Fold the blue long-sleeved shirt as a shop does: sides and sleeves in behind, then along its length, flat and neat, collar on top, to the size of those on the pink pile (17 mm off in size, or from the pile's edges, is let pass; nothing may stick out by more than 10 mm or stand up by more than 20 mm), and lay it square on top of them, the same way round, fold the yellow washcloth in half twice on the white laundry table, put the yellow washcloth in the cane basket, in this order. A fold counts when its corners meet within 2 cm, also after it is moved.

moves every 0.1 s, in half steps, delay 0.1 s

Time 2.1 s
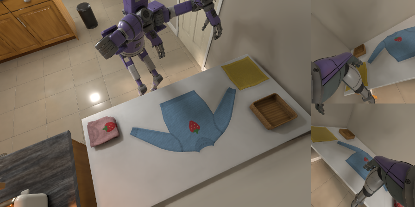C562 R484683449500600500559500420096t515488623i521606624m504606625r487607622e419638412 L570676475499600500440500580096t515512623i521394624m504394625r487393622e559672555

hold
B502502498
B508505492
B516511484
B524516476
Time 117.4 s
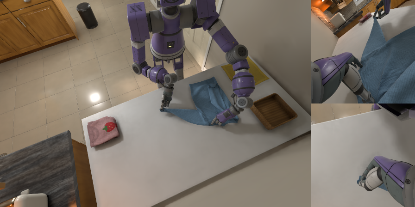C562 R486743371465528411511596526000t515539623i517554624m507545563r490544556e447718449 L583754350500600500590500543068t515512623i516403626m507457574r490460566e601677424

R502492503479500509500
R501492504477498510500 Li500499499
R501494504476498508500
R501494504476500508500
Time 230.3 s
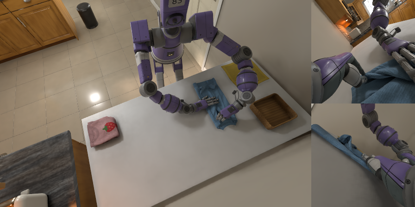C562 R567767385547587515582450528032t556602577i527644596m504654602r482646593e466697383 L582750352473595484581531549000t515460623i517445625m507455563r490457556e620696439

R508478511i500500501m500499500r500501501
R514480515r500498503
R517482519t499501499
R520486523
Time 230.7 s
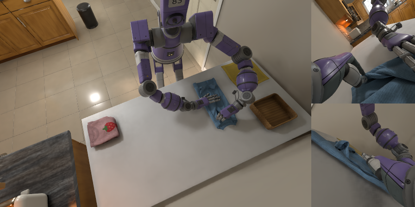C562 R570762388547587515582450528030t556604575i527644597m504653602r482645597e467694382 L582750352473595484581531549000t515460623i517445625m507455563r490457556e620696439

R518492524i500500499
R517496522
R516500518i500500499
R514502515
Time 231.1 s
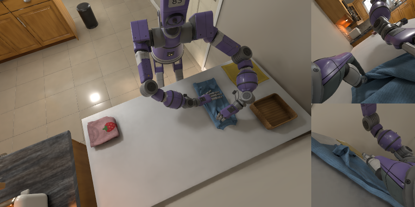C562 R574761393547587515582450529029t555604574i527644596m504653602r482645597e469694382 L582750352473595484581531549000t515460623i517445625m507455563r490457556e620696439

R511502512
R507502510
hold
hold
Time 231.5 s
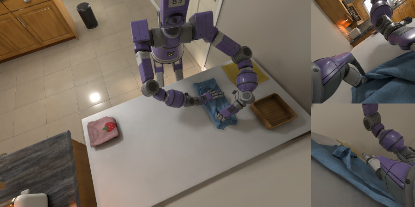C562 R575762394547587515582450528029t555604574i527643596m504653602r482645597e470695383 L582750352473595484581531549000t515460623i517445625m507455563r490457556e620696439

R500506500
R500512500
R501516502
R500516503501498502500
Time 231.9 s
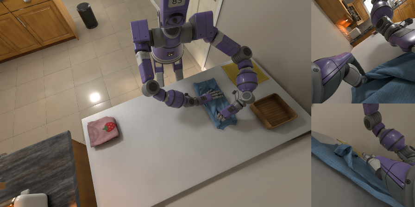C562 R575764395547587515582450528029t555604574i527643596m504653602r482645597e471697383 L582750352473595484581531549000t515460623i517445625m507455563r490457556e620696439

R500514503
R500514503502500499500
R498512504
R498510507
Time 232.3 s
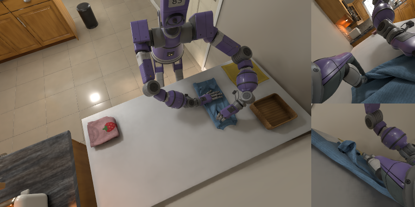C562 R575767395547587517582450528029t555604574i527643596m504653602r482645597e471699385 L582750352473595484581531549000t515460623i517445625m507455563r490457556e620696439

R497508510
R495508514
R495506516
R495506519
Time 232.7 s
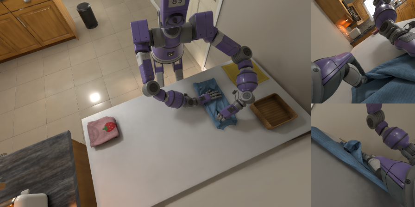C562 R574768399547587516582450528029t555604574i527643596m504653602r482645597e470701385 L582750352473595484581531549000t515460623i517445625m507455563r490457556e620696439

R493504520
R493502520
R495500519
R495500519
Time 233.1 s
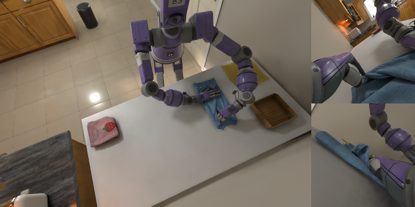C562 R573769403547587516582450528029t555604574i527643596m504653602r482645597e468702386 L582750352473595484581531549000t515460623i517445625m507455563r490457556e620696439

R492500519
R493500520
R493502520
R493502520
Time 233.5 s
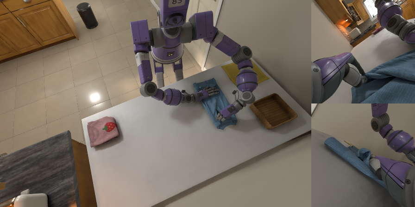C562 R571769408547587516582450528029t555604574i527643596m504653602r482645597e466703386 L582750352473595484581531549000t515460623i517445625m507455563r490457556e620696439

R492500519
R493500520
R495500519
R495500519
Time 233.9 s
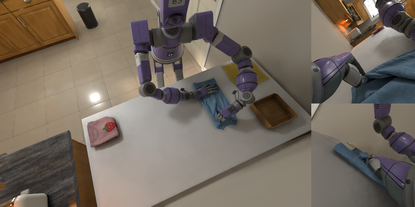C562 R570769411547587516582450528029t555604574i527643596m504653602r482645597e464704386 L582750352473595484581531549000t515460623i517445625m507455563r490457556e620696439

R493502518
R493502518
R493500518
R493500520
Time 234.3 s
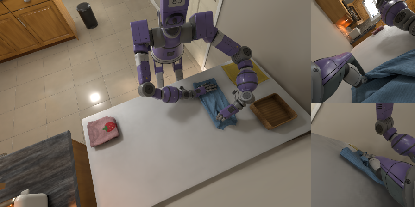C562 R568769416547587517582450528029t555604574i527643596m504653602r482645597e463705387 L582750352473595484581531549000t515460623i517445625m507455563r490457556e620696439

R493502518
R495502516
R495502516t501499500
R495502516
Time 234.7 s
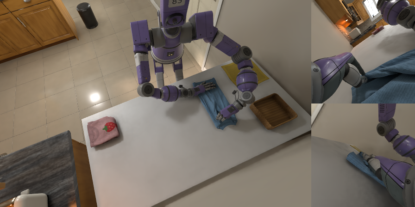C562 R567769419547587517582450528029t555604574i527643596m504653602r482645597e461706388 L582750352473595484581531549000t515460623i517445625m507455563r490457556e620696439

R495502514
R495502514
R495502514
R496502511
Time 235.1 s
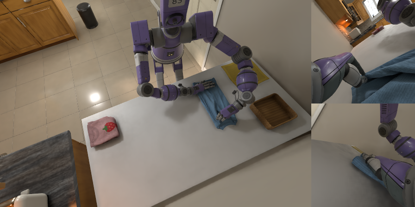C562 R566769422547587517582450529030t556603574i527643596m504653602r482645597e460707388 L582750352473595484581531549000t515460623i517445625m507455563r490457556e620696439

R498502507
hold
hold
hold
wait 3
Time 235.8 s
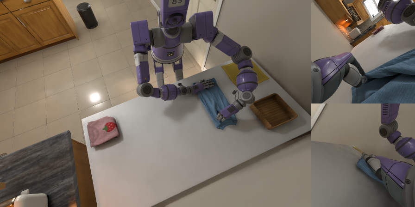C562 R566769423547587517582450528030t556603574i527643596m504653602r482645597e460708388 L582750352473595484581531549000t515460623i517445625m507455563r490457556e620696439

hold
R500504500t499501500
R500508500t497501500
R500512500t496501500
R502514499
R502516499t498501500
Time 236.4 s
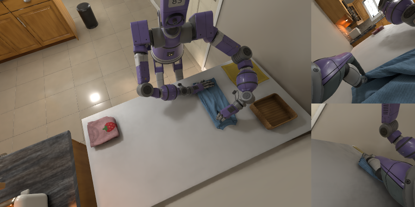C562 R566770423547587517582450528029t552605574i527643596m504653602r482645597e460708389 L582750352473595484581531549000t515460623i517445625m507455563r490457556e620696439

R500514500t498501500i500500501
hold
Rt499500500
hold
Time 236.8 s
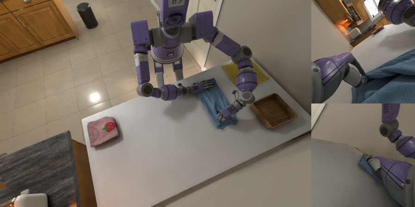C562 R566771423547587517582450528028t551605574i527644597m504653602r482645597e460708389 L582750352473595484581531549000t515460623i517445625m507455563r490457556e620696439

Rt501499500
Rt500500501
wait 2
Rt500499500
hold
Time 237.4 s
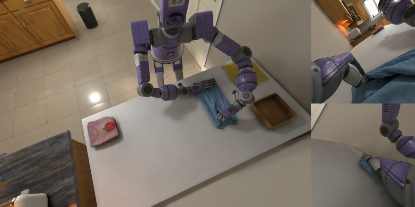C562 R566771423547587517582451529028t551605575i527644597m504653602r482645597e461708389 L582750352473595484581531549000t515460623i517445625m507455563r490457556e620696439

Rt501499500
Rt500501500
R500510500t499501500 Lt504470484i506530483r500500501
R500500500t500500499 Lt502482493i503519492m500500502r500502504
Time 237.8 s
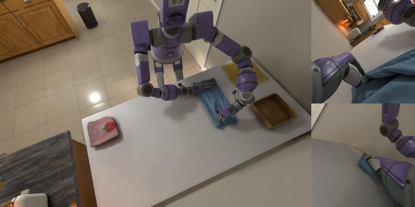C562 R566771423546587517582451529028t551605575i527644597m504653602r482645597e461708389 L582750352473595484581531549000t515460623i517445625m507455563r490457556e620696439

R500488497t501499499 Lt500501500i500501499m499501507r500503507
R502478499 Lt499511502i498491501m499501509r500504508
R500468500t500501500 L500498500t498510502i496492501m500501508r500501507
R500462500t501501501 Lt499515501i497487501m500500505
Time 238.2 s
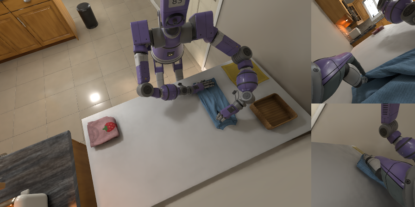C562 R566767423547587516582450528029t551605574i527644597m504653602r482645597e460705387 L582750352473595484581531549001t515465624i516441625m506456571r490460563e620696439

R498458494t502500501 L501492502t500505500i499496500m500500502
R492456486t502499500 L504484502t501507500i500494500m500500501
R485456474t504499500 L507476502t501500500i500499500
R477456463t503499500 L511470504t500505500i500495500
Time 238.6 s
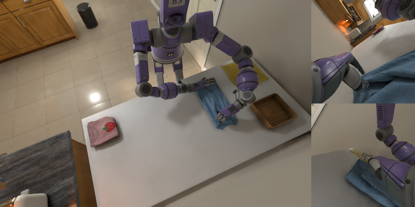C562 R565758420547587516582450528029t555604574i527644597m504653602r482645597e458697383 L583747352473595484581531549015t515475625i515432626m506456574r490460566e621694440

R469456453t504498500 L516464508t500502500i500497500
R463460445t500499500 L523462510t500504500i500495500
R460466440t498501500 L530462513i500497500
R457472437 L535466513t500503500i500497500
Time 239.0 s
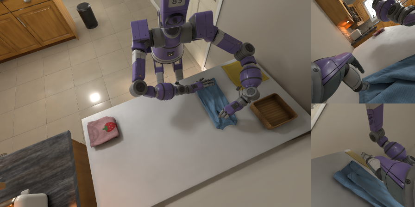C562 R557749409547586516582450528030t557603574i527644597m504653602r482645597e449686379 L587739354473595484581531549021t515478625i515428626m507456574r490460566e624690443

R458480442 L534472515t500503500i500498500
R464488452 L527480512i500498500
R476492468t501500500 L518488507
R488496484 L507494502
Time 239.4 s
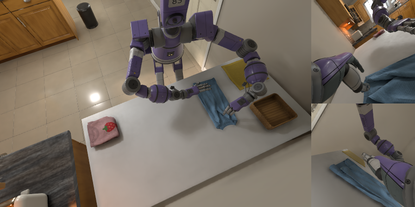C562 R549744398548586516582450528029t556604574i527644597m504653602r482645597e443679378 L593734357473595484581531549025t515481625i515425626m507456574r490460566e626687446

L503498500
hold
Rt498500500
Rt498500501i500499501
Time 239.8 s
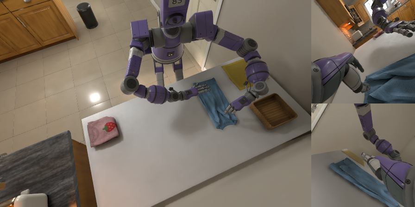C562 R548744397547587517582450528030t557603574i527644597m504653602r482645597e442679378 L594733357473595484581531549025t515481625i515425626m506456574r490460566e626687446

Rt512487509i498491509m500495506r501499502
Rt520459527i496480518m500481516r502491510
Rt506429542i495472521m500472518r503481516
Rt467410543i496473518m500462517r504474518
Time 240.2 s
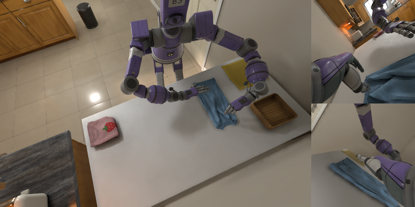C562 R548744397547587516582450528047t576568598i523625614m504636616r484636607e442679378 L594733357473595484581531549025t515481625i515425626m506456574r490460566e626687446

Rt442422526i498481510m500472509r503478513
Rt454451508i499490505m500482504r502483508
Rt473476497r501488504
Rt489491497
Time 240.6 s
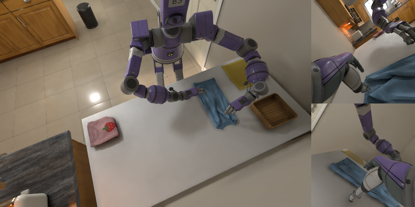C562 R548744397547587516582450528096t519490624i521606624m504606625r487609621e442679378 L594733357473595484581531549025t515481625i515425626m506456574r490460566e626687446

hold
R500502500 L500502500
L500504500
R500502500e504498505 Le496490498
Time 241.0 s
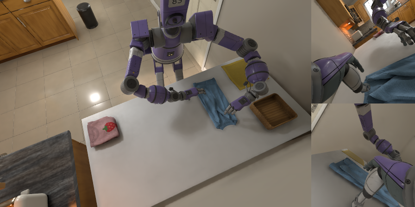C562 R548744397547587516582450528096t515488623i521605625m504606625r487607621e442679378 L594734357473595484581531549025t515481625i515425626m506456574r490460566e626687446

R501502502e506496511 L500502500e493484498
Re507494512 Le489480496
Re508494514 Le488482494
R500502500e509490518 Le485478494
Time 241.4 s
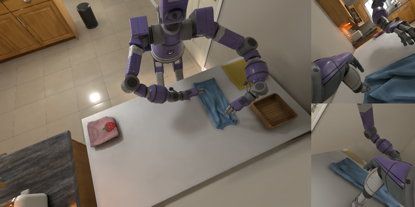C562 R548744397547587516582450528096t515488623i521605625m504606625r487607621e444677381 L594733357473595484581532549025t515481625i515425626m506456574r490460566e624683445

Re510490520 L500504503e482478493
Re513488523 Le481476492
Re513488523 Le481478492
R500500500e511488522 L500502500e481480492
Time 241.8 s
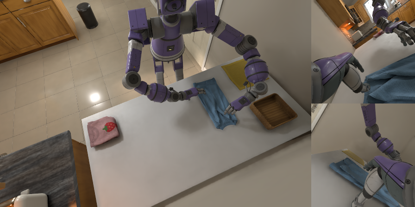C562 R548744397547586517582450529096t515488623i521605625m504606625r487607621e446674386 L594734357473595484581532549025t515481625i515425626m506456574r490460566e620678443

Re510488520 L500500500e481484492
R500498500e509490516 L500496500e485486494
R500498500e504494509 Le492490496
hold
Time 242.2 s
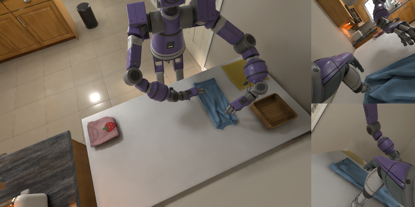C562 R548744397547586517582450528096t515488623i521605625m504606625r487607621e448672389 L594734357473595484581531549025t515481625i515425626m506456574r490460566e616675442

hold
hold
hold
hold
hold
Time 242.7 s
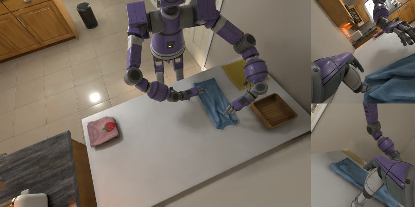C562 R548744397547587517582450528096t515488623i521605625m504606625r487607621e448672389 L594733357473595484581531549025t515481625i515425626m506456574r490460566e616675442

R500500500
hold
B500500504
B499500514
B499501529
B499502544
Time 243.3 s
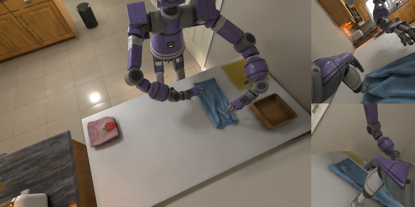C562 R553744400546586519580450533096t515488623i521605625m504606625r487607621e452672387 L601733363474595482578531554025t515481625i515425626m506456574r490460566e618675447

B499503556
B499503564
B499503570
B498503570
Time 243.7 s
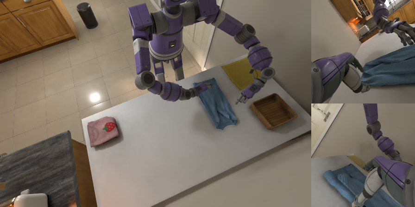C562 R567744410542587527573450547096t515488623i521605625m504606625r487607621e471672379 L621733382478595478568531567025t515481625i515425626m506456574r490460566e623675470

B498503568
B499503561
B499502552
B499502542
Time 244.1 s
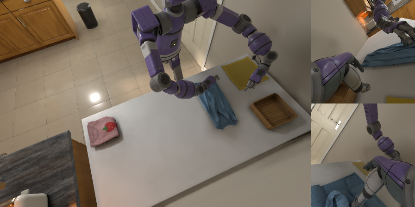C562 R580744424536587535563450560096t515488623i521605625m504606625r487607621e491672376 L638733407482595474554531578025t515481625i515425626m506456574r490460566e623675494

B500501527
B500500511
hold
hold
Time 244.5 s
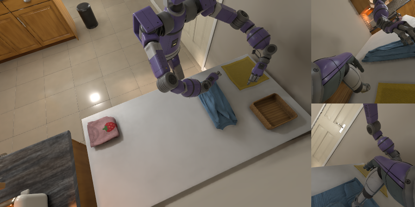C562 R582744428534587536560450563096t515488623i521605625m504606625r487607621e497672375 L641733414483595473550531581025t515481625i515425626m506456574r490460566e622675500

hold
hold
hold
hold
hold
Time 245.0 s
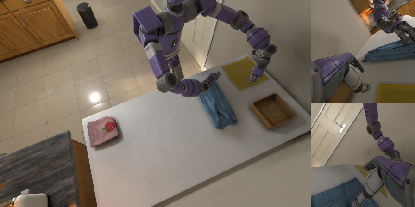C562 R582744428535587536560450563096t515488623i521605625m504606625r487607621e496672375 L641733414483595473550531581025t515481625i515425626m506456574r490460566e622675500

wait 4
Lt500504500i500495501m499500504
Lt500513501i502485501m499499520r500502513
Lt500523500i502477500m497472544r499492537
Lt500525499i505477498m498446545r497456554
Lt500519498m499447529r498439542
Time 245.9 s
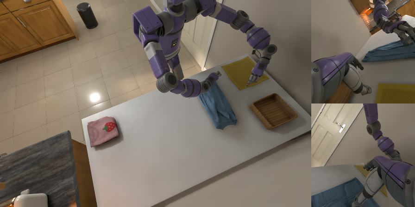C562 R582744428535587536560450563096t515488623i521605625m504606625r487607621e496672375 L641733414483595473550531581057t515498626i517406627m504445609r489459592e622675500

Lt500510498i504492498m500462508r499448518
Lm500482500
Lr500486498
Li500499500
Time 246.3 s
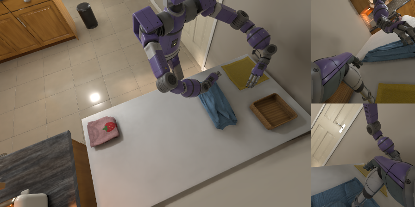C562 R582744428535587536560450563096t515488623i521605625m504606625r487607621e496672375 L641733414483595473550531581096t515512623i521394624m504394626r488399623e622675500

hold
Lr500499499
hold
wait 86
R501488504501510502500t500502501i500499500m500497500r500497501 L494496492493498500500t500499501i500502501m500502500r500502500
